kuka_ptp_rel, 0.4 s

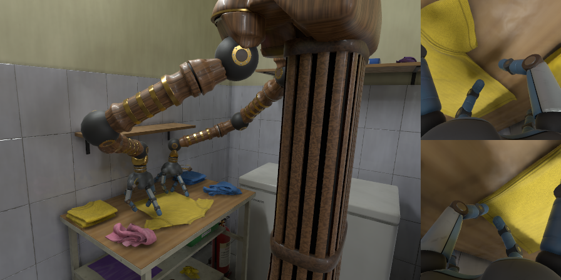R joints 34 57 -99 70 62 -65 -44, 734 -139 22, 5 10 -99, 5 99 10, 20, tips 0 -20 179, 146 0 158, 0 20 179, -146 0 157. L joints 43 64 -112 93 -119 69 143, 631 157 58, 2 -3 -100, 12 99 -3, 48, tips 0 34 179, 146 0 158, 0 -34 179, -146 0 158. Torso joints 526. Base. Camera -284 890 592, 57 -81 -17, -82 -58 3

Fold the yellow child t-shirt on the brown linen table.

R: GRIP(21.0)
L: PTP_REL {A1 5.26, A2 -0.01, A3 -4.24, A4 7.28, A5 -3.18, A6 0.89, A7 3.08}
L: GRIP(48.8)
